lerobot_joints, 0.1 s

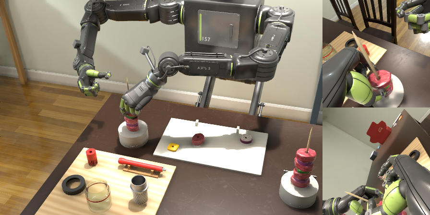R joints 80 81 -100 100 -141 -32 -40, 511 -285 212, 18 98 13, 98 -17 -6, 34, tips 16 13 109, 15 81 110, 7 43 74, -10 40 66, -21 39 60. L joints 88 3 -84 72 76 -54 50, 526 -181 132, -19 -32 -93, -86 50 0, 20, tips 14 -23 124, 15 -70 125, 7 -45 63, -10 -43 56, -22 -41 51. Torso joints 285. Base. Camera 1466 360 917, -74 -34 -59, -38 92 -5
{"right_j1.pos": 80.1, "right_j2.pos": 81.1, "right_j3.pos": -100.3, "right_j4.pos": 100.1, "right_j5.pos": -140.9, "right_j6.pos": -32.3, "right_j7.pos": -40.4, "right_grip.pos": 35, "right_thumb_x.pos": 15.7, "right_thumb_y.pos": 13.3, "right_thumb_z.pos": 109.0, "right_index_x.pos": 15.4, "right_index_y.pos": 80.6, "right_index_z.pos": 110.3, "right_middle_x.pos": 6.7, "right_middle_y.pos": 43.5, "right_middle_z.pos": 74.3, "right_ring_x.pos": -9.5, "right_ring_y.pos": 40.1, "right_ring_z.pos": 65.7, "right_little_x.pos": -21.5, "right_little_y.pos": 38.7, "right_little_z.pos": 59.6, "left_j1.pos": 88.2, "left_j2.pos": 2.6, "left_j3.pos": -84.4, "left_j4.pos": 72.3, "left_j5.pos": 76.0, "left_j6.pos": -53.8, "left_j7.pos": 49.7, "left_grip.pos": 21, "left_thumb_x.pos": 14.1, "left_thumb_y.pos": -22.8, "left_thumb_z.pos": 124.2, "left_index_x.pos": 14.5, "left_index_y.pos": -70.5, "left_index_z.pos": 125.4, "left_middle_x.pos": 6.7, "left_middle_y.pos": -44.9, "left_middle_z.pos": 62.6, "left_ring_x.pos": -9.9, "left_ring_y.pos": -43.2, "left_ring_z.pos": 55.8, "left_little_x.pos": -21.6, "left_little_y.pos": -41.3, "left_little_z.pos": 50.8, "t1.pos": 285.3, "forward.pos": 0.0, "left.pos": 0.0, "turn_left.pos": 0.0}

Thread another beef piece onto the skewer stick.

{"right_j1.pos": 80.0, "right_j2.pos": 81.1, "right_j3.pos": -100.3, "right_j4.pos": 100.1, "right_j5.pos": -140.9, "right_j6.pos": -32.3, "right_j7.pos": -40.4, "right_grip.pos": 35, "right_thumb_x.pos": 15.7, "right_thumb_y.pos": 13.8, "right_thumb_z.pos": 109.6, "right_index_x.pos": 15.9, "right_index_y.pos": 80.3, "right_index_z.pos": 110.3, "right_middle_x.pos": 6.7, "right_middle_y.pos": 43.5, "right_middle_z.pos": 73.6, "right_ring_x.pos": -9.7, "right_ring_y.pos": 40.3, "right_ring_z.pos": 65.1, "right_little_x.pos": -21.1, "right_little_y.pos": 38.8, "right_little_z.pos": 59.0, "left_j1.pos": 88.1, "left_j2.pos": 2.6, "left_j3.pos": -84.5, "left_j4.pos": 72.3, "left_j5.pos": 75.9, "left_j6.pos": -53.9, "left_j7.pos": 49.7, "left_grip.pos": 21, "left_thumb_x.pos": 13.6, "left_thumb_y.pos": -21.8, "left_thumb_z.pos": 124.2, "left_index_x.pos": 14.5, "left_index_y.pos": -71.6, "left_index_z.pos": 125.9, "left_middle_x.pos": 6.7, "left_middle_y.pos": -44.9, "left_middle_z.pos": 62.5, "left_ring_x.pos": -10.2, "left_ring_y.pos": -42.6, "left_ring_z.pos": 56.0, "left_little_x.pos": -21.2, "left_little_y.pos": -41.3, "left_little_z.pos": 50.8, "t1.pos": 285.3, "forward.pos": -0.1, "left.pos": 0.1, "turn_left.pos": 0.0}
